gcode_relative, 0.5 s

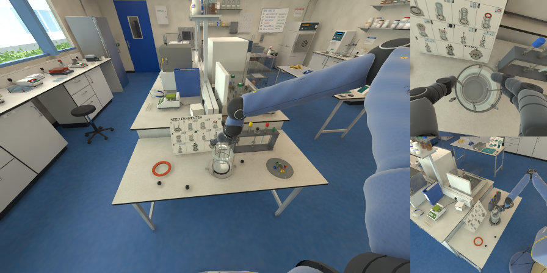R 752 -198 1061, 56 -2 -83, 9 -99 9, 84, tips 0 -59 177, 15 34 177, -15 62 178. Base. Camera 141 -17 1637, 76 -9 -65, -12 -99 0

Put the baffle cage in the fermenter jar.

G91 G1 X0.1 Y-1.0 Z-62.7 A0.0 B0.0 C0.0 S69.3
